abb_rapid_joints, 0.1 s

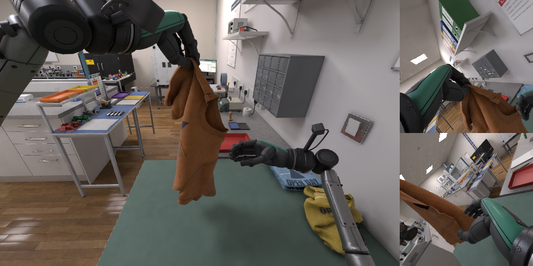R joints 25 16 5 95 93 -81 27, 489 -115 1169, -33 94 -11, 94 33 0, 47, tips 15 17 124, 21 79 125, 4 80 125, -13 80 122, -28 82 109. L joints 80 38 -40 122 50 -69 40, 470 20 1419, 59 -39 -71, -59 39 -71, 0, tips 15 -49 121, 21 -59 127, 4 -54 125, -13 -48 122, -27 -50 109. Torso joints 363. Base. Head 0 26. Camera 105 0 1449, 89 0 -47, 0 -100 0
T_ROB_R: MoveAbsJ [24.9,15.9,5.3,94.7,93.2,-80.8,27.2], vmax, fine, tool0;
T_ROB_R: g_MoveTo 46.9;
T_ROB_R: Set_thumb [15.1,17.5,124.2];
T_ROB_R: Set_index [21.1,78.6,125.3];
T_ROB_R: Set_middle [3.8,80.1,125.2];
T_ROB_R: Set_ring [-12.5,79.8,121.8];
T_ROB_R: Set_little [-27.6,81.8,109.2];
T_ROB_L: MoveAbsJ [80.2,38.5,-39.5,122.3,50.1,-69.0,40.2], vmax, fine, tool0;
T_ROB_L: g_MoveTo 0.0;
T_ROB_L: Set_thumb [14.7,-49.1,121.0];
T_ROB_L: Set_index [21.3,-58.6,127.3];
T_ROB_L: Set_middle [3.9,-53.8,124.8];
T_ROB_L: Set_ring [-12.7,-48.2,121.9];
T_ROB_L: Set_little [-27.3,-49.9,108.9];
Set_torso [362.5];
Set_base [0.0,0.0,0.0];
Set_head [0.0,26.1];

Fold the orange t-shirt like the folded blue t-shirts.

T_ROB_R: MoveAbsJ [32.3,14.6,1.0,85.4,95.7,-85.7,23.7], vmax, fine, tool0;
T_ROB_R: g_MoveTo 49.8;
T_ROB_R: Set_thumb [15.4,14.3,123.9];
T_ROB_R: Set_index [21.1,79.5,125.0];
T_ROB_R: Set_middle [3.8,79.8,124.8];
T_ROB_R: Set_ring [-12.5,79.6,121.8];
T_ROB_L: MoveAbsJ [80.2,38.5,-39.5,122.3,50.1,-69.0,40.1], vmax, fine, tool0;
T_ROB_L: Set_thumb [19.2,-68.4,109.8];
T_ROB_L: Set_index [19.7,-35.2,117.8];
T_ROB_L: Set_middle [4.7,-46.3,121.1];
T_ROB_L: Set_ring [-12.7,-48.1,121.9];
T_ROB_L: Set_little [-27.2,-50.8,108.9];
Set_base [-0.1,0.0,0.0];
Set_head [-0.1,26.3];
